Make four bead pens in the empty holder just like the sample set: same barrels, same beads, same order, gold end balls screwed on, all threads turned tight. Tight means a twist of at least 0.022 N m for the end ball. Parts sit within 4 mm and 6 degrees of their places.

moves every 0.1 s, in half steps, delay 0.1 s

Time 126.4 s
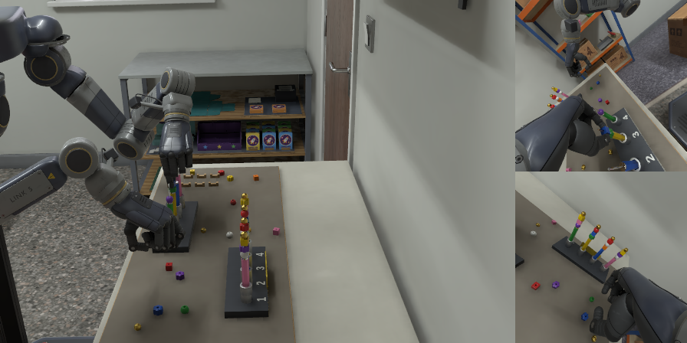C523 R444647490500600500600500501015t517526606i517568608m507544574r490540566l479539559e354628457 L442641562500600500500500600003t515466624i516442626m506456565r490458558l478459552e405639631

hold
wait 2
Lt500496499i500503499
Lt500501500i500499500
Lt500502500i500498500
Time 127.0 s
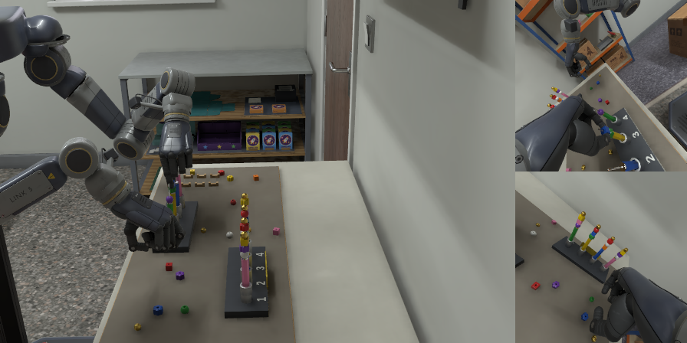C523 R444647489500600500600500501015t517526606i517568608m507544574r490540566l479539559e354628457 L442641562500600500500500600003t516466624i516441626m506456565r490458558l478459552e405639631

Lt500503500i500497500
Lt500504500i499496500
Lt500508500i499492500m500500502r500500502l500500502
Lt500506500m500501505r500502503l500500503
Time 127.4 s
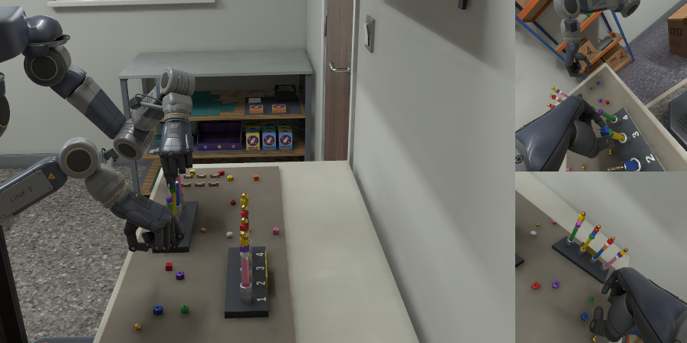C523 R444647490500600500600500501015t517526606i517568608m507544574r490540566l479539559e354628457 L442641562500600500500500600010t515471625i515436626m506456565r490458558l478459553e405639631

Lm500500504r500502504l500501503
Lm500500502r500501503
Lm500500502l500500502
Lr500500502l500500502
Lm500500502r500500502
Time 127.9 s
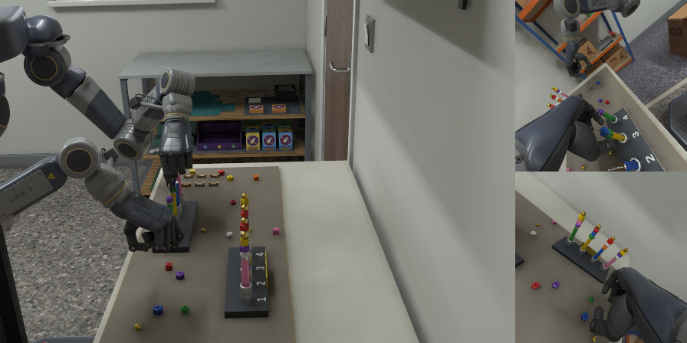C523 R444647489500600500600500501015t517526606i517568608m507544574r490540566l479539559e354628457 L442641562500600500500500600016t515475624i515431626m507457570r490459563l478460557e405639631

Lm500500502r500500502l500500502
Lm500500502r500500502
L500490502m500500502r500500502l501500501
L500476502m500500502l501501501
L501458506m500500502
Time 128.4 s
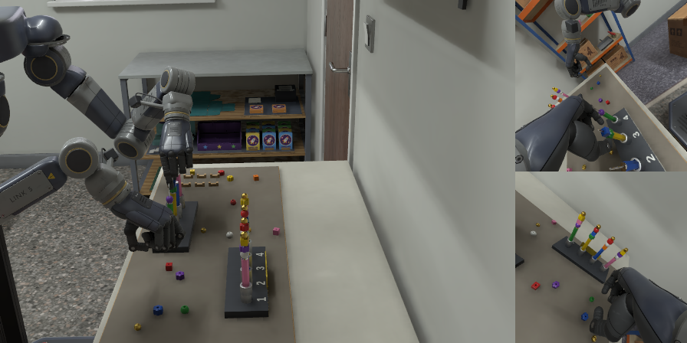C523 R444647490500600500600500501015t517526606i517568608m507544574r490540566l479539559e354628457 L442639563500600500500500600016t515475624i515431626m507457572r490459565l479460559e406638631

L506442511500496500500
L518448526500490500500
L533470543500484500500
L546502558500478500500
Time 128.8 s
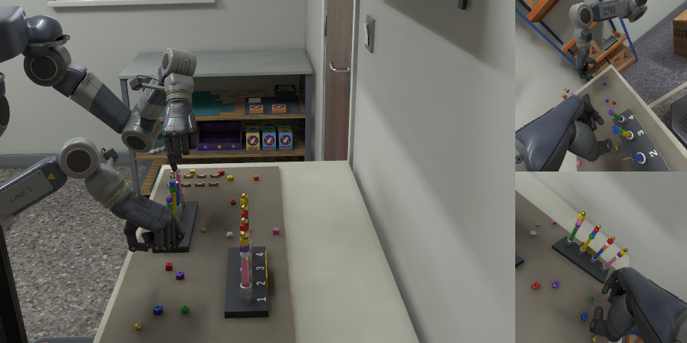C523 R444647489500600500600500501015t517526606i517568608m507544574r490540566l479539559e354628457 L446629568500600500493500600016t515475624i515431626m507457574r490459566l479461559e411633632

L555532565500474500500
L555554567500474500500
L553566565500476500500
L553568565500476498500
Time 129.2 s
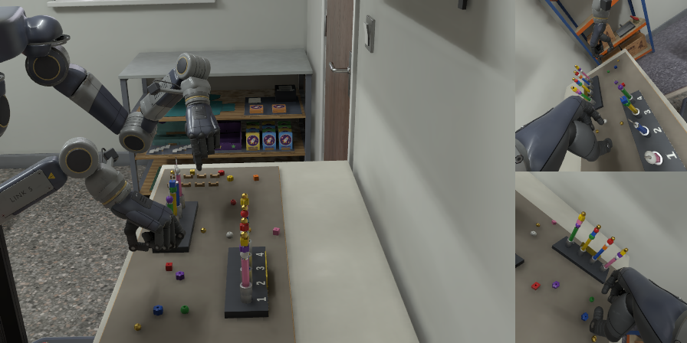C523 R444647490500600500600500501015t517526606i517568608m507544574r490540566l479539559e354628457 L459640582499600499473500596016t515475624i515431626m507457574r490459566l479461559e405638638

L553568565500476498500
L549568562500476498500
L548568560502476498500
L541566551502480500500
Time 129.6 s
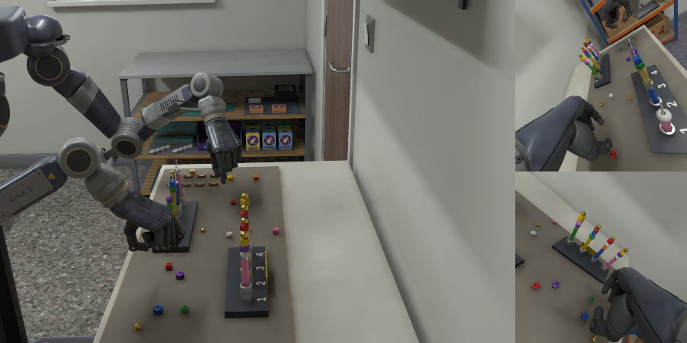C523 R444647490500600500600500501015t517526606i517568608m507544574r490540566l479539559e354628457 L470655595500600500456500590016t515475624i515431626m507457574r490459566l479461559e399642640

L530562536500486500500
L516548521500492498500e485508505
L504532509
L499516504
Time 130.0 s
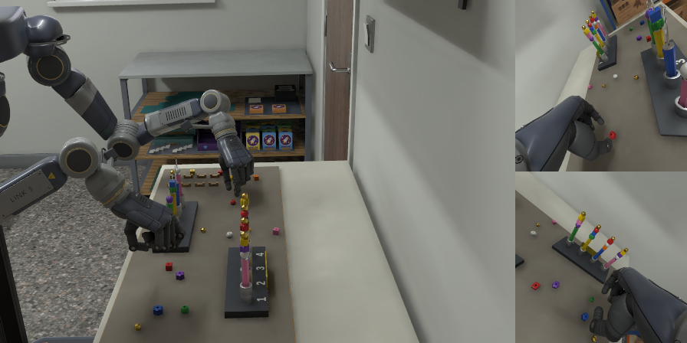C523 R444647490500600500600500501015t517526606i517568608m507544574r490540566l479539559e354628457 L475666601500600500450500587016t515475624i515431626m507457574r490459566l479461559e396643641

L498506502
hold
hold
L498500500
L498504500
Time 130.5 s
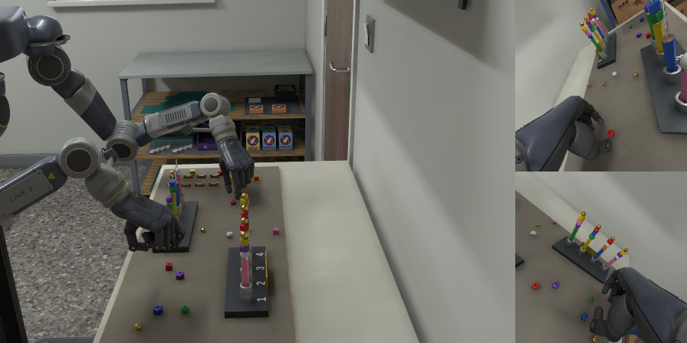C523 R444647490500600500600500501015t517526606i517568608m507544574r490540566l479539559e354628457 L475667601500600500450500587016t515475624i515431626m507457574r490459566l479461559e395644641

L498512500
L498520500
L498522502
L498518502
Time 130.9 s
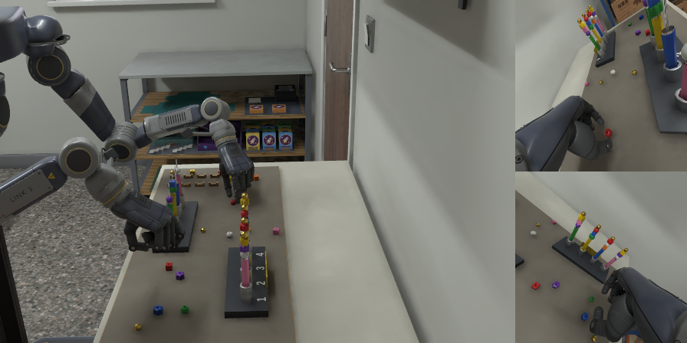C523 R444647490500600500600500501015t517526606i517568608m507544574r490540566l479539559e354628457 L475671601500600500450500587016t515475624i515431626m507457574r490459566l479461559e394645640

L498512502
L498506500
hold
hold
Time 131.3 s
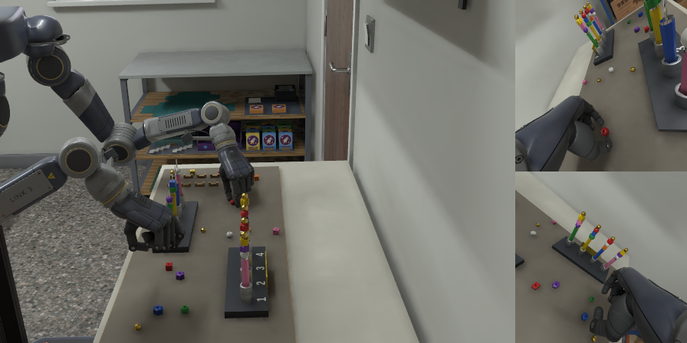C523 R444647490500600500600500501015t517526606i517568608m507544574r490540566l479539559e354628457 L475673601500600500450500587016t515475624i515432626m507457574r490459566l479461559e394645640

L498500502t500496500i501506500
Lt500495500i501507500
Lt500495500i501508500
Lt500495500i501508499
Lt500496500i501508499
Lt499496500i500508499
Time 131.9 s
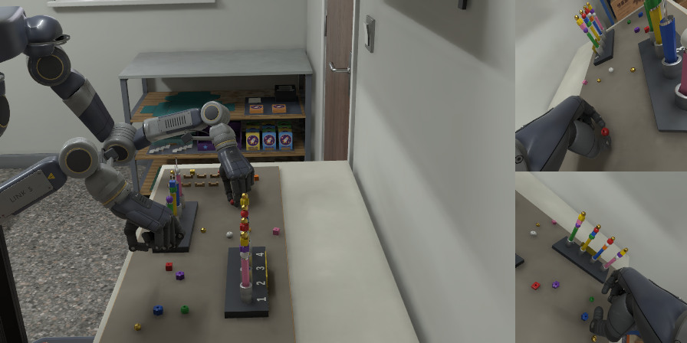C523 R444647490500600500600500501015t517526606i517568608m507544574r490540566l479539559e354628457 L475673601500600500450500587006t516469624i516439626m507457574r490459566l479461559e393645640

Lt499500500i500502500
Lt500495498i501506498m500500499r500500499
Lt501492497i501507497m500500497r500500497l500500497
L498496502l501500497
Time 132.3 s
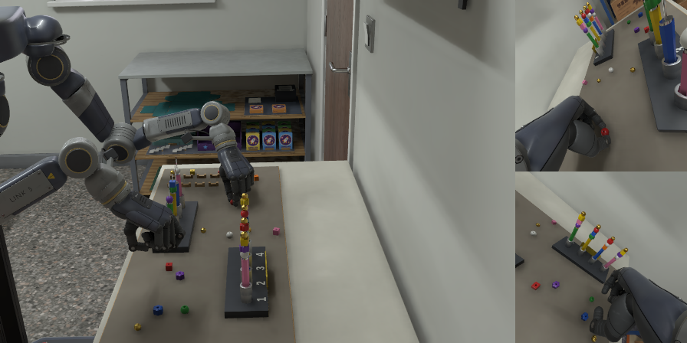C523 R444647490500600500600500501015t517526606i517568608m507544574r490540566l479539559e354628457 L475673601500600500450500587004t515468624i516441626m507457573r490459565l479461559e393645640

L496488499t501492498i501508497m500500497r500500497
L493476493i501508498m500500497r500500497l501499498
L485464485m500500497l500500498
L473452472500504500500
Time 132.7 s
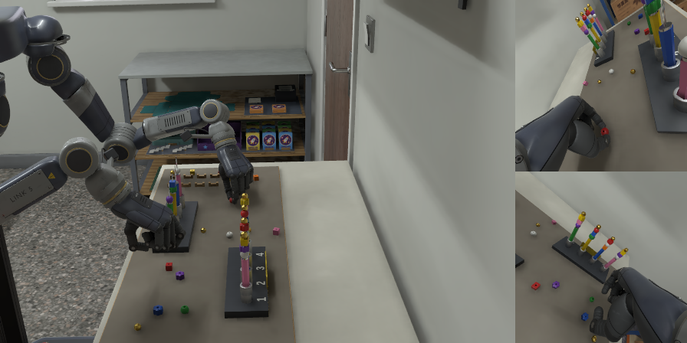C523 R444647490500600500600500501015t517526606i517568608m507544574r490540566l479539559e354628457 L474670600500600500450500587003t515468624i516442626m507457569r490460561l479460556e394645640

L463444458498506500500m500500497r500500497l500500498
L457438449498506500500
L450434444500508500500
L446434441500508500500m500499498r499499499l500499499
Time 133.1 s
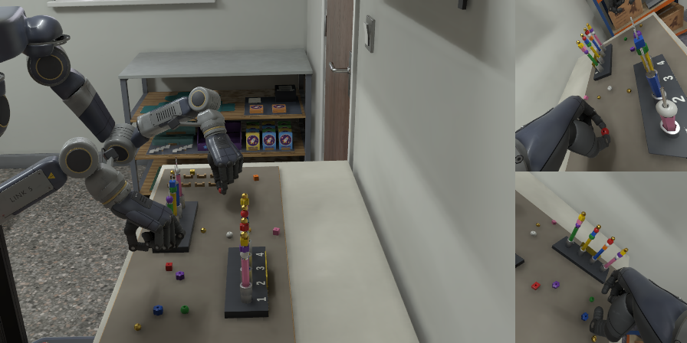C523 R444647490500600500600500501015t517526606i517568608m507544574r490540566l479539559e354628457 L466657590501600500454500589003t515468624i516442626m507456566r491460559l479460553e395645638

L446434439500508502500
L448434439500508502500
L448434439500508500500r500498499l500499499
L448438441500508500500
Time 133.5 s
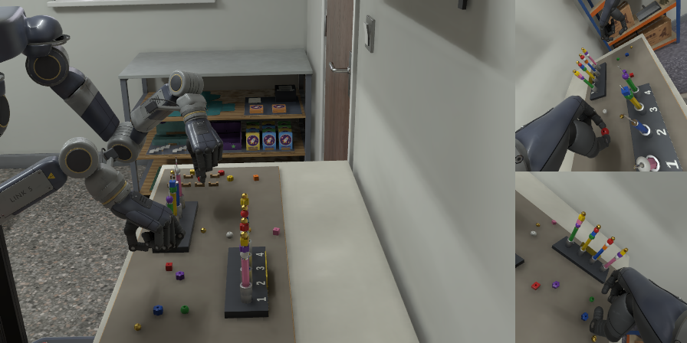C523 R444647490500600500600500501015t517526606i517568608m507544574r490540566l479539559e354628457 L454642576500600500459500591004t515468624i516442626m507455565r490459558l478459553e401642635

L449442446500508502500
L456454453500506502500
L466466463498504500500e523482486
L478482478498504500500
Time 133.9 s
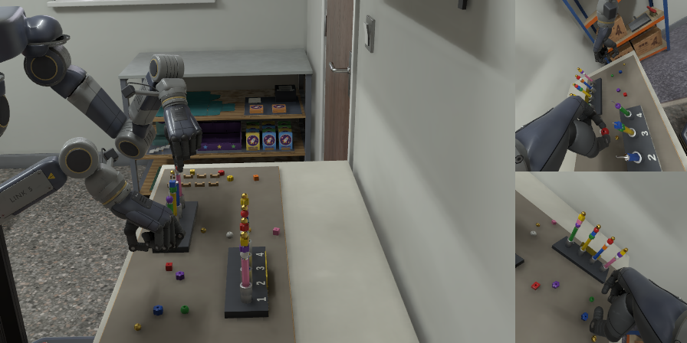C523 R444647489500600500600500501015t517526606i517568608m507544574r490540566l479539559e354628457 L444631564500600500464500593004t515468624i516442626m507455565r490457557l478459552e408637630

L488494490
hold
hold
hold
